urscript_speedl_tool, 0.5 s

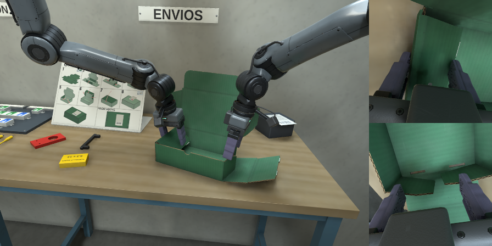R 161 351 648, -14 99 5, 44 1 90, 82. L -25 382 763, 20 96 17, 90 -12 -42, 58. Base. Camera 435, 1 38 92, 100 -3 0

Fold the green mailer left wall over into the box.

speedl(in_tool([0.000, 0.000, 0.000, 0.00, 0.00, 0.00]), a=5) # right
rq_move(28) # right
speedl(in_tool([-0.007, -0.018, 0.022, 0.03, 0.24, 0.02]), a=5) # left
rq_move(168) # left
set_base([0.000, 0.000, 0.000])
